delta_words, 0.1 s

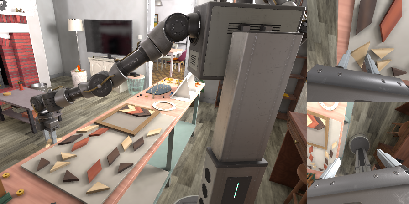R 351 70 1049, 0 100 0, 100 0 9, 110. L -498 538 770, 0 100 0, 89 0 -46, 43. Base. Camera 621, 1 38 93, 100 -4 0

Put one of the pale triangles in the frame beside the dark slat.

R right 0 L right 35 down 2 away 29 ccw 10 close 5 B500500500
